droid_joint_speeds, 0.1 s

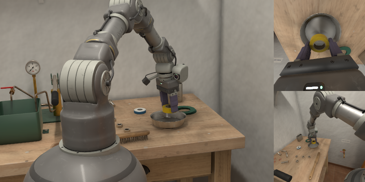R joints -16 59 -10 74 7 43 35, 644 98 82, 10 -5 -99, 47 88 0, 61. Torso joints 239. Camera -741 -690 609, 79 54 -27, 56 -83 -4

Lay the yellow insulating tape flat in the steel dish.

[-0.01, 0.01, 0.00, -0.01, 0.00, 0.00, 0.01, 0.46, 0.000]
